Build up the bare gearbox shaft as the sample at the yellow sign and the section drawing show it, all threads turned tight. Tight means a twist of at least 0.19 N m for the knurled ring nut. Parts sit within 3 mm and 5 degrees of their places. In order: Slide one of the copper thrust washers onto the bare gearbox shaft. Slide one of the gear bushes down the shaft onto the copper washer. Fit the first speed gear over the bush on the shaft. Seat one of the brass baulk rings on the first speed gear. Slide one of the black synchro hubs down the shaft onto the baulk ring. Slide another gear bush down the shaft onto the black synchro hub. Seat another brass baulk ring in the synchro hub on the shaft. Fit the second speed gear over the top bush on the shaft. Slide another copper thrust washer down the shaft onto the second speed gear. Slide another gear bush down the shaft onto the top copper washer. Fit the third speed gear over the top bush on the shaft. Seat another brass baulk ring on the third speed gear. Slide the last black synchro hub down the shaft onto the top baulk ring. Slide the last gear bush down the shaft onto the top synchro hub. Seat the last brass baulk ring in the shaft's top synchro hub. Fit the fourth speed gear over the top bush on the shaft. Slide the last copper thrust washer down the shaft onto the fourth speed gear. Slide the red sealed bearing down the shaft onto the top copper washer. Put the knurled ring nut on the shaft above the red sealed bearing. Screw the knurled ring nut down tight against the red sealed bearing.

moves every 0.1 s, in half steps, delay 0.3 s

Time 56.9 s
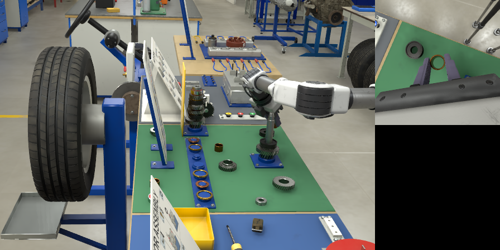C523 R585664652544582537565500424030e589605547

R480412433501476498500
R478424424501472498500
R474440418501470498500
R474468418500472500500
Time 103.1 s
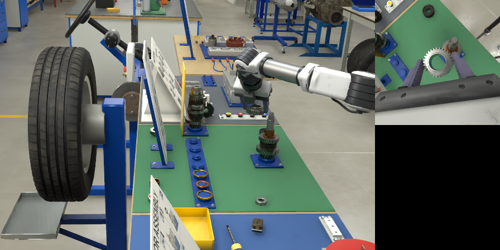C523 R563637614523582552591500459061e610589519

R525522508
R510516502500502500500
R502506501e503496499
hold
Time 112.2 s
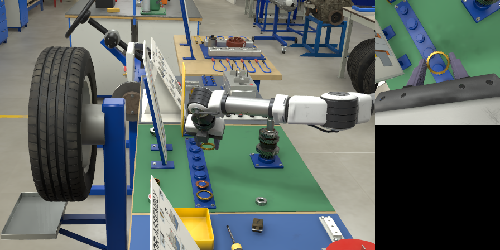C523 R523659588515582555596500473048e599606528

R587452551503510499500
R591460553503510499500e529466477
R592466554501510498500
R593472552501510498500
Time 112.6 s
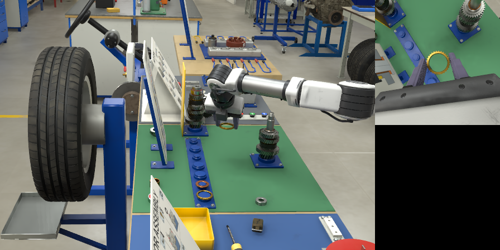C523 R539646597518582554595500468048e605596522

R592476554501508498500
R591482553500508500500
R582490547500508500500
R568498539501508498500e508488497
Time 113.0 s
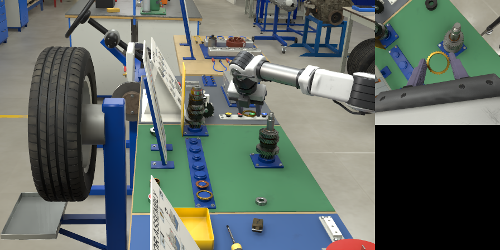C523 R557639608522582553592500462048e611589518

R548508526e504492500
R528514516501504498500
R512512507
hold
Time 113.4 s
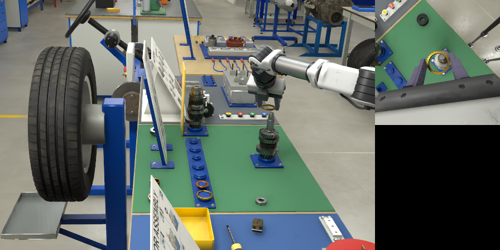C523 R574638618525582551590500457048e614585516

hold
hold
R500514500
R500530500
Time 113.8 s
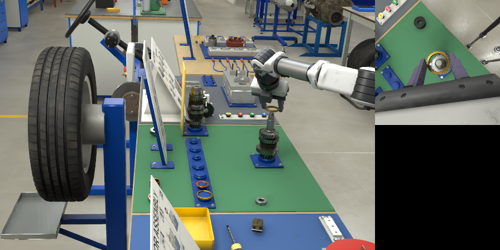C523 R575639619526582551590499456048e614586516

R500546500
R500554500501500503500
R500556500
R500548500
R500538500
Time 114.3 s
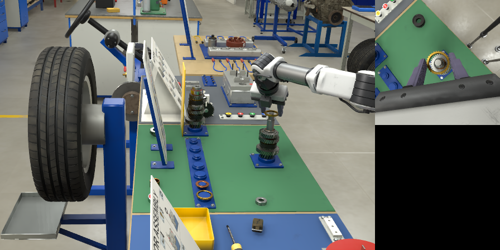C523 R575646619526582551590499456048e613590516

R500532500
R500524500
R500518500
hold
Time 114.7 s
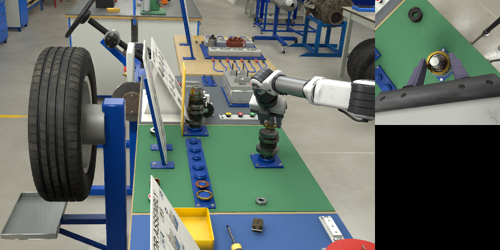C523 R575655619525582552590500456048e612593516

hold
R500500500
hold
hold
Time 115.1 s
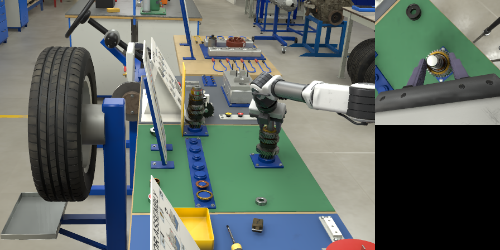C523 R575658619525582552590500456048e611595516

hold
R500502500500500500511
hold
hold
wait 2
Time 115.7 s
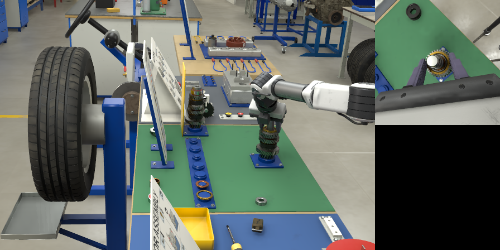C523 R575658619525582552590500456048e611595516

hold
R500498500500500500513
R496488494
R491472485
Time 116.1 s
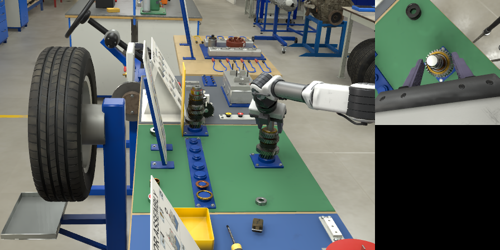C523 R575658619525582552590500456059e611595516

R487446479
R485422479
R489412500500498500500
R496416531
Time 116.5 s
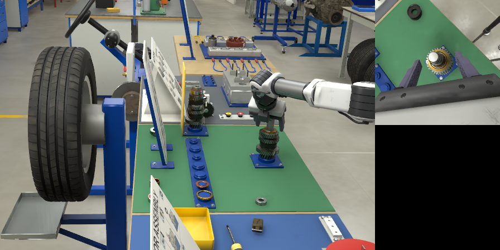C523 R574654617525582552590500456072e612594515

R505442565498498499500e474456541
R514474590498496499500e461468553
R520506602e454482559
R521524600503498499500e454492559
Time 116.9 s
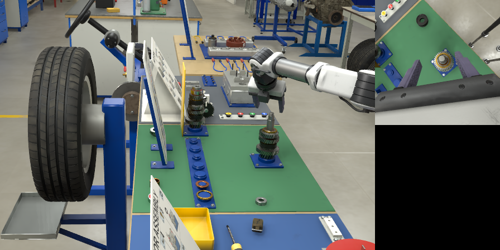C523 R573637619524582552590500457072e613587516

R521540595503496499500e455498561
R522550594
R521558589
R521562585500498500500
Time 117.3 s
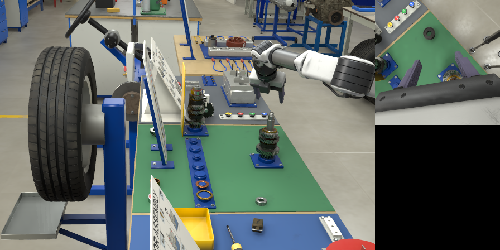C523 R576638640524582552591500459072e605582528

R518568581
R517572579502496501500
R518576572
R515578567
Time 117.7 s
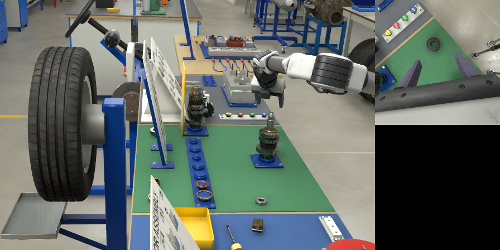C523 R580650658523582552592499460072e595584542

R512572555499498502500
R510564543
R507550529
R504538517
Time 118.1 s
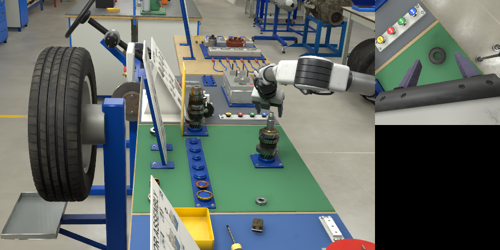C523 R584666673522582553592500462072e588590556

R501522507
hold
R500500500
hold
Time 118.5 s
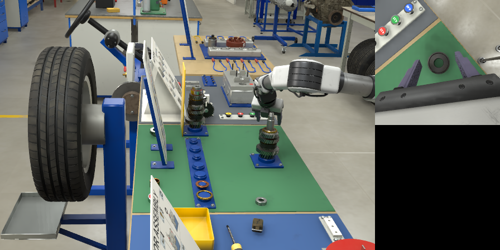C523 R585676679522582553593500462072e585595565

hold
R497510501
R497524503
R498536504
R499540502
R499536502501498498500
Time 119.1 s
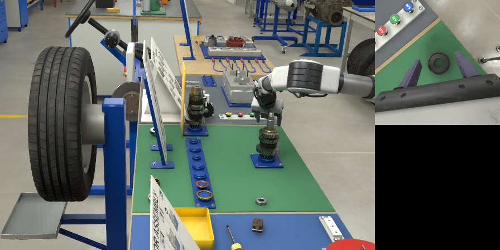C523 R585677679521582553593500462072e585595565

R497528501
R498520499500500500500
R500512500
hold
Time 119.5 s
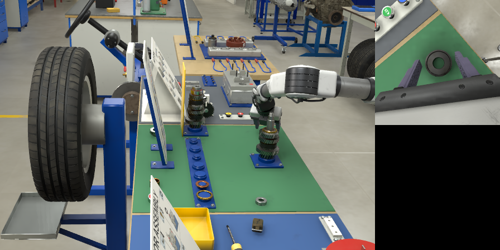C523 R585684679522582553593500462072e584600566

hold
R500500500500500500460
R500500500500500500460
R500500500500500500460
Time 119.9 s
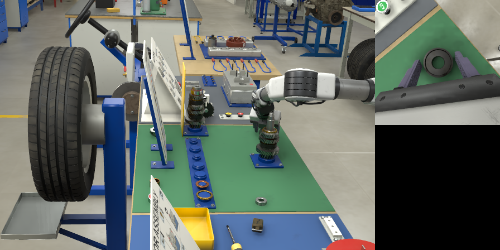C523 R584687679522582553593500462072e583602567

R500500500500500500460
R500500500500500500490
R500500500500500500490
R500500500500500500490
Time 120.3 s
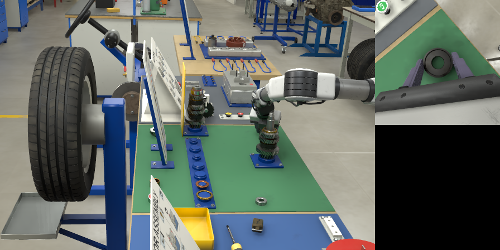C523 R584687679522582553593500462059e583602567

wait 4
R500480500e502484501
R500458496e505468493
R496430488
R495414476
R494406463500502500500
R494406452
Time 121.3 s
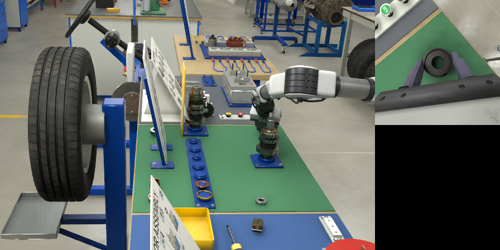C523 R584683679522582553593500462059e584599566

R493408445
R490412440500502500500
R489418433500504500500
R487422427
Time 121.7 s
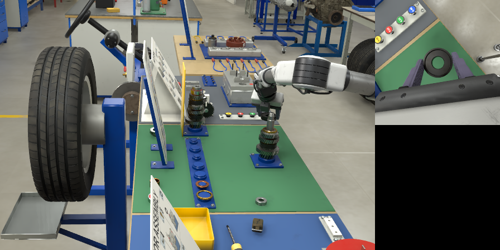C523 R583663671522582553592500462059e589587554

R487428421501504498500
R485434416
R486444410e547488433
R485452407500504500500
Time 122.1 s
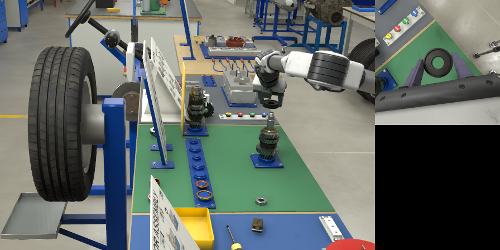C523 R581648659522582553592501461059e595583543

R484466402
R483482402500504500500
R485500411
R489512428
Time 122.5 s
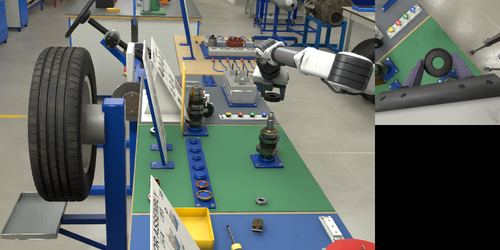C523 R579636640523582552591500459059e604581529

R493522454499502497500
R496524474e506510490
R498516490500502500500
hold
